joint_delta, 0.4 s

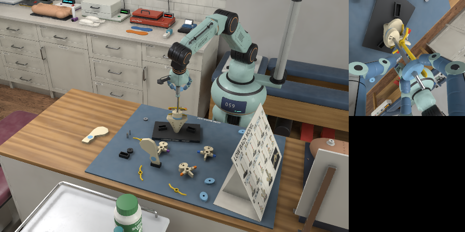R joints 17 40 59 -13 98 148, 496 -215 284, -41 -12 -90, -87 -24 43, 45, tips 0 -28 146, 29 14 146, -29 14 146. Torso joints 321. Base. Camera 1759 187 1054, -78 -26 -57, -33 94 3

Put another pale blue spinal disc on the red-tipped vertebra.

R497506540495451494485t500500500i495500499m505500499 B500500500
